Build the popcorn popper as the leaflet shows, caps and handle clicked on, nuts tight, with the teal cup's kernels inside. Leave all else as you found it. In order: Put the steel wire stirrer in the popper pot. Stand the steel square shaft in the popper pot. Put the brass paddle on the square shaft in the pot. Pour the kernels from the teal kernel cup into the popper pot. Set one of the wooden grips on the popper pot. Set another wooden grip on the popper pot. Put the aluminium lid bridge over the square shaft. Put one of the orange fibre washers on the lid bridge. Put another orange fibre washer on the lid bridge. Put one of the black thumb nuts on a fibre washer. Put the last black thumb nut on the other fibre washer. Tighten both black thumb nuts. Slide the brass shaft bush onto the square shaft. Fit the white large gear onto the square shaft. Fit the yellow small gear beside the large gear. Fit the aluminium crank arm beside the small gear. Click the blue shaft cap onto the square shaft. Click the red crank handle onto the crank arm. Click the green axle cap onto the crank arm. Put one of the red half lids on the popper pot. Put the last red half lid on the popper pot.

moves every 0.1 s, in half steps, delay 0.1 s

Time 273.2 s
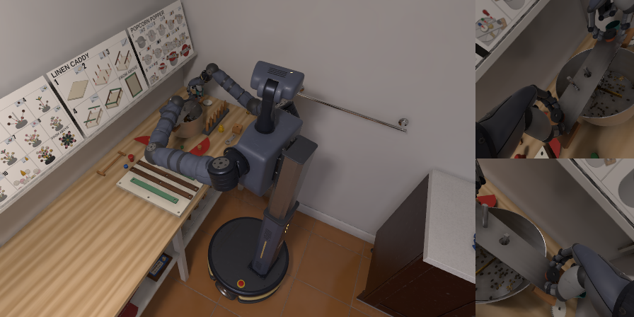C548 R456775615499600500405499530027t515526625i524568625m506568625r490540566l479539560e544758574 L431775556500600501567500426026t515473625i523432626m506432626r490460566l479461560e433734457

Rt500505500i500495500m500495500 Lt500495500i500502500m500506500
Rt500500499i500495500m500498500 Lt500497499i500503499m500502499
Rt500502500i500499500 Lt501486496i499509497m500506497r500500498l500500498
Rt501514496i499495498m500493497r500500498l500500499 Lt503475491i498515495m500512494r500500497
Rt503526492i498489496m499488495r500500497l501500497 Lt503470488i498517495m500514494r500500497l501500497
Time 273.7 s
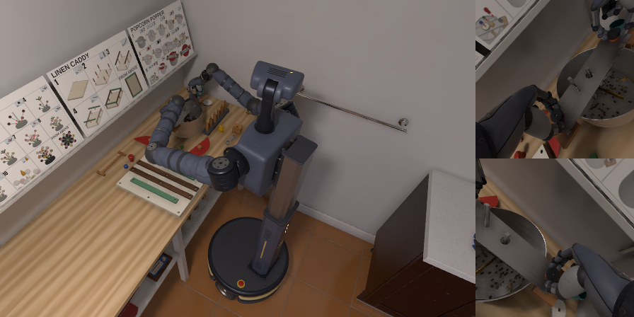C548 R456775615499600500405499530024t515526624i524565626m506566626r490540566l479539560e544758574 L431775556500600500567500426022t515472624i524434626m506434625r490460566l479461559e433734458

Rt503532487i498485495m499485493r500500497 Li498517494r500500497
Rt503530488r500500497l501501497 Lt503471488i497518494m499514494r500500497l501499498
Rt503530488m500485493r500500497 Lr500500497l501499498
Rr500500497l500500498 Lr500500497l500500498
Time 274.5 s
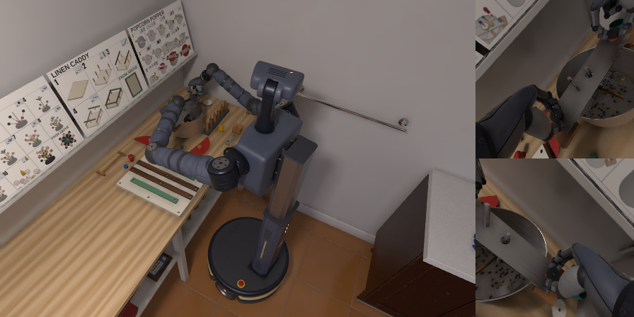C548 R456775615499600500405499531020t515530624i524564625m507565625r490541559l479540553e544758574 L431776556500600500567500426020t515470624i524434625m506435625r491460558l479460553e433734457

R498500499501564498500 L501500498500564500500
R498498499500560500500m499484493r500501499l500501499 L499498497500560500500r499499499l500499499
R500498500500530500500 L500498500500530500500
Rt512530488i498489496m498482492l500501499 L502498501500508500500t495472489i497520493r499499499
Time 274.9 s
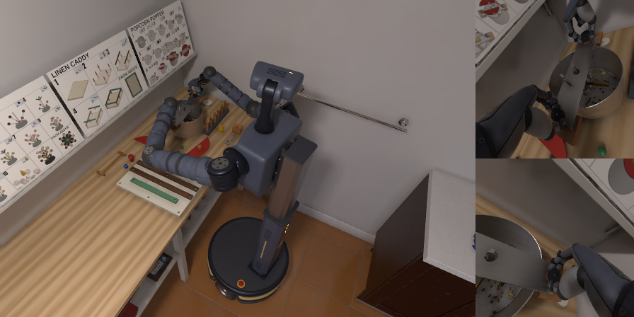C548 R456775614500600500421500561019t508530624i524561625m508567625r490542557l478541552e543761571 L430776556500600500539500408019t522469624i524433626m505438624r490459557l478458551e431734453

Rt513530488r499501499 Lt493472489m501511496r500498499
hold
R502498501500526500500t513530488 L503500499500528500500
R502498501500562500500 L504500500500564500500t492472489m500511495e495494492
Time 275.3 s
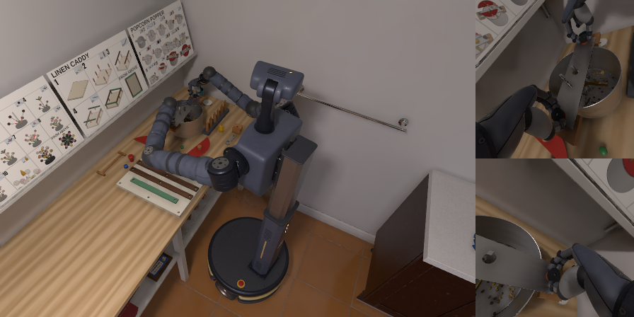C548 R456775614500600500425500566019t509530624i525561624m507567625r490543556l478542551e542761571 L430775556500600500532500405019t522470624i523433626m506437625r490457556l478458551e431734453

R500498500500562500500t515531488 L503500499500562500500e494484494
R500498500501534498500t518530487 L501500498500532500500t487473489
Rt522531488m498481492 L504498498500512500500t484473488
Rt524531487i497492497
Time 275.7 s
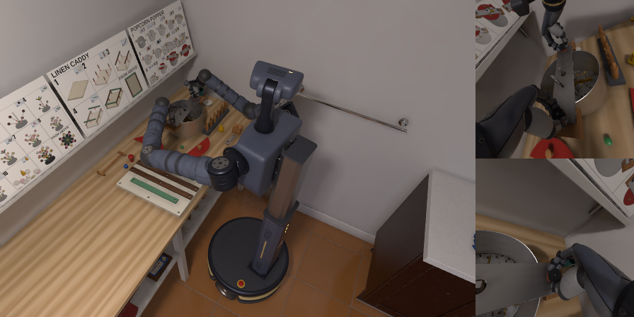C548 R456776614500600500446500584017t504531623i525559624m507566625r489543556l478542551e538761568 L430776556500600500506500400017t527468624i522433626m505439624r490457556l478458551e430732452

R503498502500502500500 Lt481473488
Rt525531487m500482492
R501498503500518500500 L504500498500514500500
R501498503500542500500i496491496 L504500498500530500500
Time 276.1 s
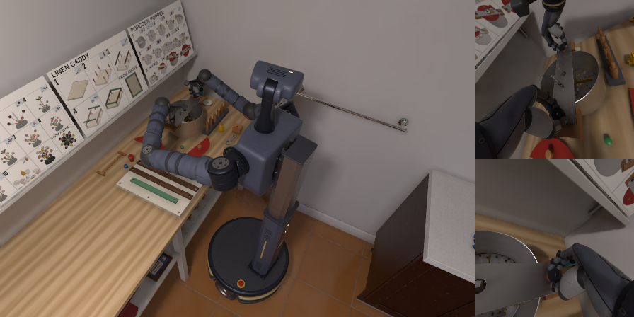C548 R456776614500600500449500586017t505530623i525559624m507566625r489543556l478542551e538761568 L430776556500600500503501400017t526468624i522433626m505439624r490457556l478458551e430733452

R502498501500544500500 L504500498500532500500
hold
R500498500501508498500
hold
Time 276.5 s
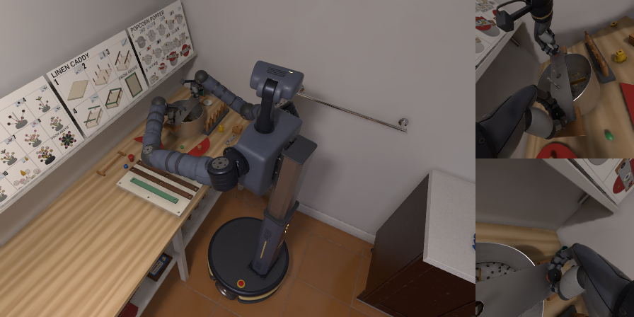C548 R456776615500600500465500594018t505530623i524561624m507566625r489543556l478542551e535761566 L430776556500600501491501400017t526468624i522433626m505439624r490457556l478458551e431733453

R500498500t521531487i497488496 Lt484474489m501509496
R498498499500496500500t512515497i498494498m499492497 L504500498498498499500t494488496i500509497m501504498
R498498499500484500500t499500500i501500500m500501500 L504500498498486499500t500501500i500499500m500499500
R499498497500480500500t500499500i500501500m500502500 L505498496500484500500t499502500i500499500m500498500
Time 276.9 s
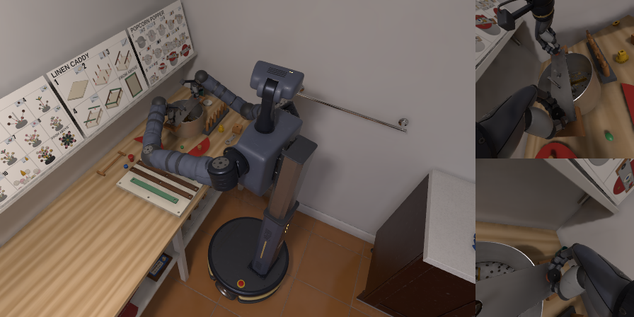C548 R456775615500600501461499592020t504529623i524562624m507566625r489543556l478542551e535761567 L430776556500600500496500400018t528469623i522432626m505438624r490457556l478458551e431733453

R499498497500486500500t501498500i500503500m500503500 L505498496500488500500t498503500i500498500m500497500
R501500498500492500500t502497500i500504500m500504500 L502500497500492500500t498503500i500497500m500497500
Rt505491500i500509500m500508500r500499502l500499502 L503500499t495510501i500492500m500490500r500502502l500501502
Rt507491501i500509501r500499504 Lt493509501i501493500m501489500r500501504l501502503
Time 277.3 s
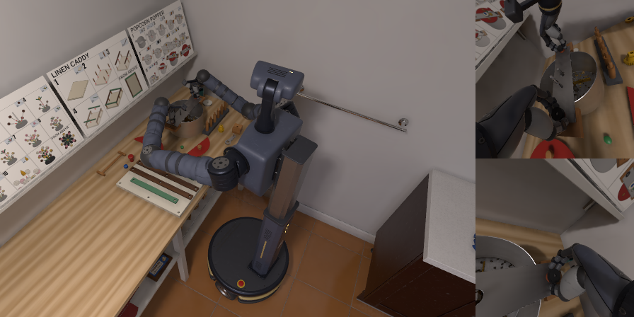C548 R456775615500600501454499589031t506524623i524567625m507572625r490542557l478542552e537761567 L430775556500600501503501400029t526474624i522427626m505432625r490458556l478459552e430733452

Rt507494501m499503500r501497505l501498505 Lt492507500i501498499m501492500r500503504l501502505
Rt505499501r500499506l500499504 Lt493503500i501502499m501498500r500501505l500501504
Rt504501500l500500503 Li501502500r500500504
Rr500501503l500500502 Lr500500504l500500502
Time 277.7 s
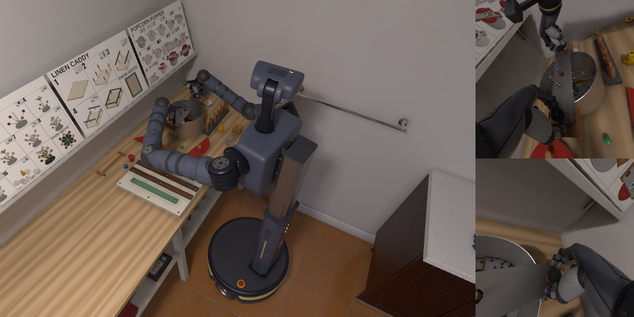C548 R456775615500600501454499589041t513518624i524573625m506575625r490540563l478540556e537761567 L431775556500600501503501400041t517481624i523425625m506425625r490460562l478461556e430733452

R500498500r500500502e507490511 Lt499500500r500500502
Ri499501500r500500502l501500501e522476530 Lr500500502l501500502
Rl501500501e529464541 L500500500
Re529460541
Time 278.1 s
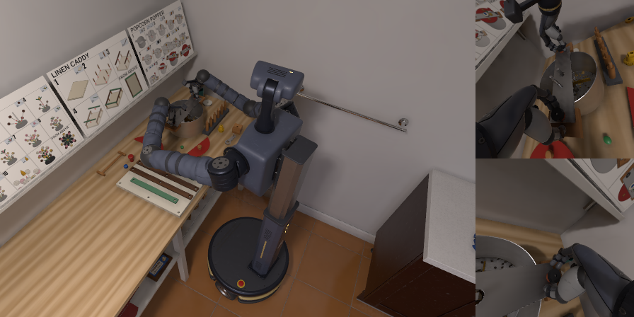C548 R456775615500600501454499589040t515519624i524574626m506575625r490540566l479540558e540757573 L431775556500600501503501400041t516481624i524425625m506425625r490459565l479461559e430733452

Re527456540 Ll500500501
Rl500499501e525452536
Re522450533
Re517450529
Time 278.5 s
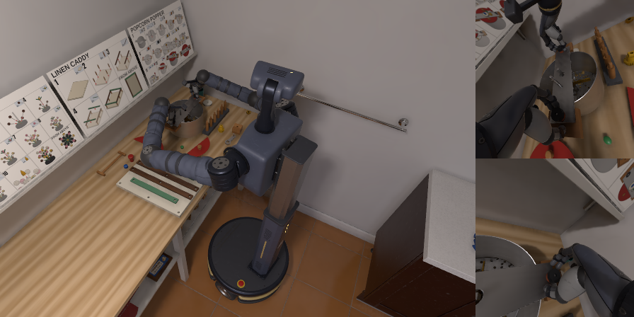C548 R456775615500600501454499589040t515519624i523574626m506575625r490540566l479539559e545747580 L430775556500600501503501400041t516481624i524425625m506425625r490459566l479461560e430733452

Re515450526
Re514448523
Re511446521
Re506446518
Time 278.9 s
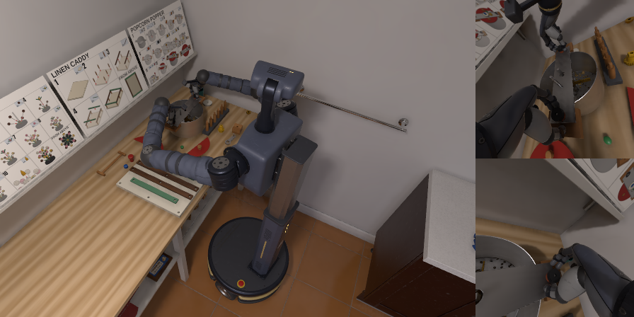C548 R456775615500600501454499589040t515519624i523574626m506575625r490540566l478539559e548739584 L431775556500600501503501400041t516481624i524425625m506425625r490459566l479461560e430733452

Re508446514
Re503446511
Re499444509
Re499444506
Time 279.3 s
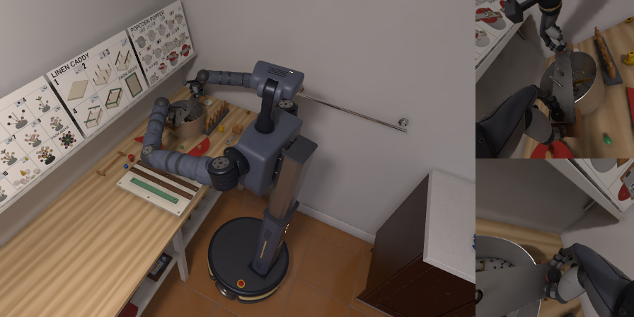C548 R456775615500600501454499589040t515519624i523574626m506575625r490540566l478539559e549727587 L431775556500600501503501400041t516481624i524425625m506425625r490459566l479461560e430733452

Re498444503
Re494446501
Re492446498 Le500500500
Re487444494
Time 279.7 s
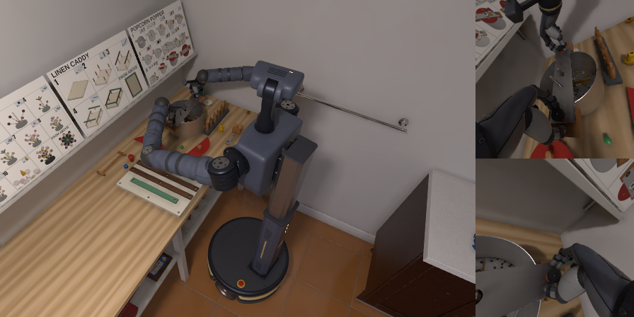C548 R456775615500600501454499589040t515519624i523574626m506575625r490540566l478539559e548715588 L431775556500600501503501400041t516481624i524425625m506425625r490459566l479461560e430733452

R499500497e486446492
Re489454491
hold
R500498500
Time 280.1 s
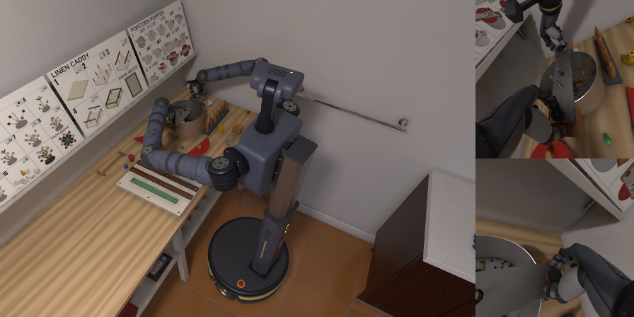C548 R456775614500600501454499589040t515519624i523574626m506575625r490540566l478539559e545704586 L430775556500600501503501400041t516481624i524425625m506425625r490459566l479461560e430733452

R502500501
hold
hold
R503484499500502500500 L500484500
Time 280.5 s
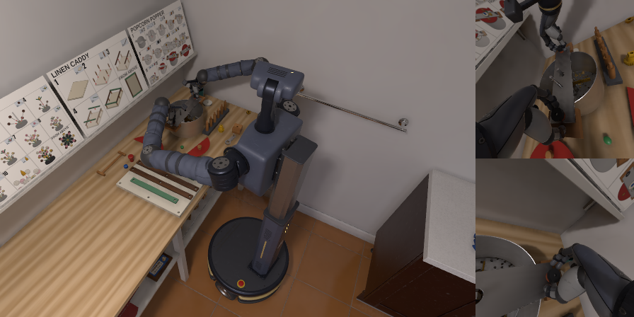C548 R456775615500600501454499589040t515519624i523574626m506575625r490540566l478539559e546704587 L431775556500600501503501400041t516481624i524425625m506425625r490459566l479461560e430733452

R506468499500504500500 L499468494
R518460502499512502500e512474500 L496454479
R533462504499520502500t500499500 L491450457500496500500
R545474504502528501500 L486454431498494499500
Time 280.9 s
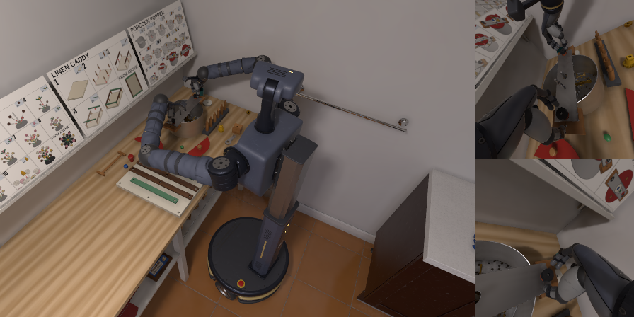C548 R460768615499600500462499592040t515519624i523574626m506575625r490540566l478539559e549699587 L430767552500600501504501400041t516481624i524425625m506425625r490459566l479461560e428729448

R552488504502534501500 L481462409498492499500e472480417
R556500504500536500500 L478468399500490500500
R558508505500538500500 L479470398500490500500
R557512507502538501500 L480472396498492499500
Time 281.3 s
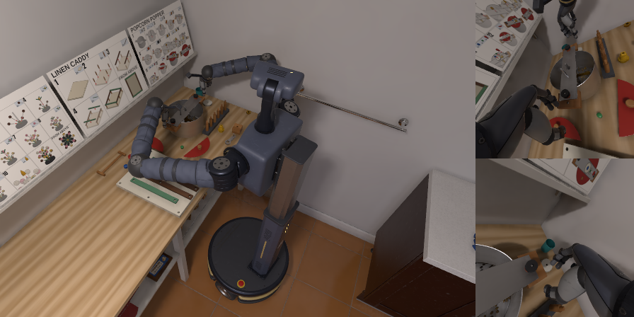C548 R472767616498600501487498599041t515519624i523574626m506575625r490540566l478539559e554698588 L425760531499600501511501401041t516481624i524425625m506425625r490459566l479461560e423726428

R557514507502538501500 L480470396498492499500
R557516507500536500500 L480470396498490499500
R558516505500536500500e517500503 L479470398498490499500
R556516504502538501500 L480472396498490499500
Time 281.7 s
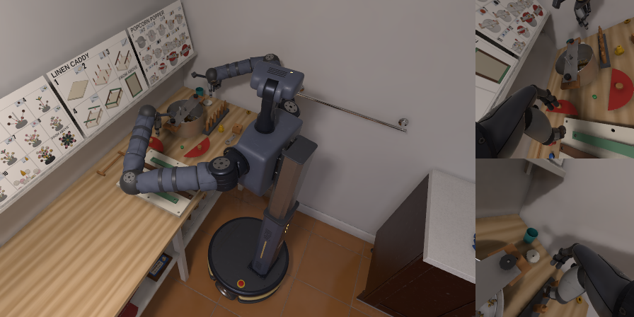C548 R484771617498600503515498599041t515519624i523574626m506575625r490540566l478539559e559699589 L421753509499600500517501402041t516481624i524425625m506425625r490459566l479461560e423724407

R557514507503538499500 L480470396499490497500
R558516505501536498500 L477470396499492497500e527478404
R558516505500536500500 L477470396498492499500
R557516507502538501500 L479468398498490499500
